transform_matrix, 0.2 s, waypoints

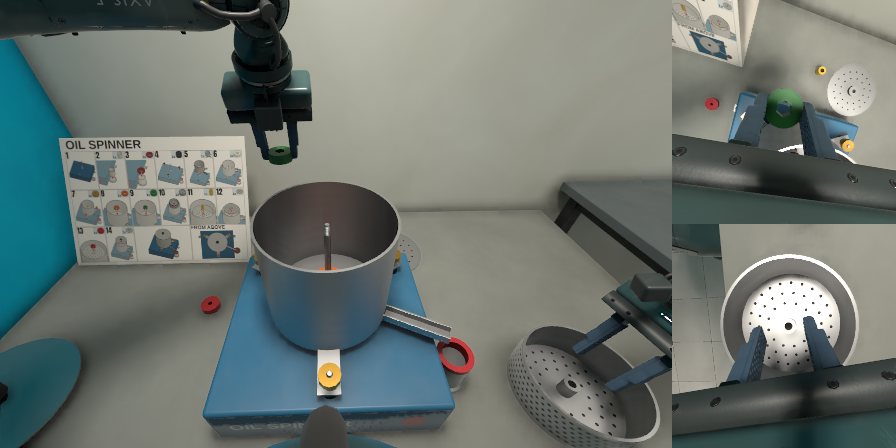R 284 -386 97, -7 40 -91, 99 17 0, 41. L 547 76 313, 37 3 -93, 8 -100 0, 35. Base. Head -2 38. Camera 116 -3 494, 79 -3 -62, -3 -100 0
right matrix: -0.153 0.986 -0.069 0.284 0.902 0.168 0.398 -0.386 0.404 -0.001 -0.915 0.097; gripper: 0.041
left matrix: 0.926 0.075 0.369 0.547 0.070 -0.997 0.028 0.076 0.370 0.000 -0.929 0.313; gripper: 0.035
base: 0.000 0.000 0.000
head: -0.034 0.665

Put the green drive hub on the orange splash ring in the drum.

right matrix: -0.153 0.986 -0.068 0.284 0.902 0.167 0.397 -0.386 0.403 -0.001 -0.915 0.097
left matrix: 0.927 0.058 0.369 0.496 0.054 -0.998 0.021 0.052 0.370 0.000 -0.929 0.319; gripper: 0.027
head: -0.033 0.665
